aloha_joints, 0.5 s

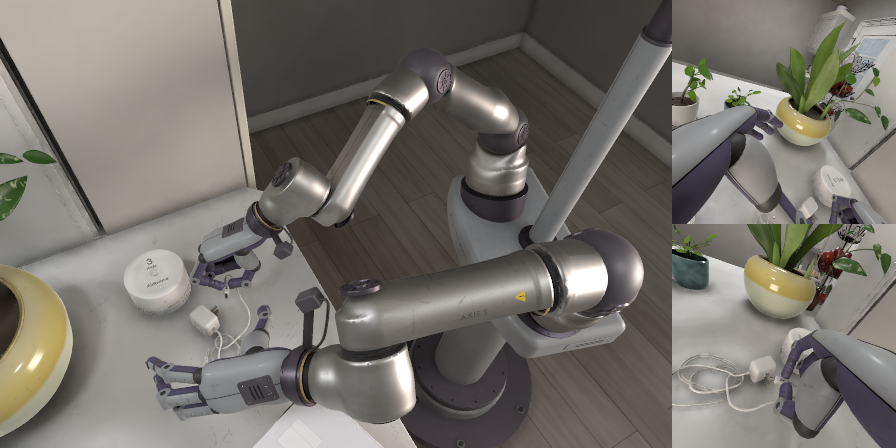R joints -33 53 78 -66 35 92, 673 89 57, 12 23 -97, 98 -19 7, 0, tips 17 39 114, 24 61 114, 6 32 79, -11 28 71. L joints 3 28 64 23 37 17, 681 266 226, 30 -76 -57, -93 -38 2, 106, tips 17 24 129, 30 -126 131, 5 -127 131, -19 -127 127. Camera 600 576 852, -15 -59 -79, -98 20 3
[0.050, 0.485, 1.110, 0.404, 0.649, 0.301, 1.00, 0.017, 0.024, 0.129, 0.030, -0.126, 0.131, 0.005, -0.127, 0.131, -0.019, -0.127, 0.127, -0.582, 0.922, 1.356, -1.155, 0.614, 1.613, 0.00, 0.017, 0.039, 0.114, 0.024, 0.061, 0.114, 0.006, 0.032, 0.079, -0.011, 0.028, 0.071]

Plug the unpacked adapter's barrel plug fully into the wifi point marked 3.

[-0.026, 0.584, 1.148, 0.381, 0.504, 0.338, 1.00, 0.017, 0.025, 0.129, 0.030, -0.127, 0.131, 0.005, -0.127, 0.131, -0.019, -0.128, 0.127, -0.415, 0.804, 1.540, -1.353, 0.524, 1.736, 0.00, 0.018, 0.043, 0.110, 0.024, 0.056, 0.112, 0.005, 0.032, 0.079, -0.011, 0.028, 0.071]
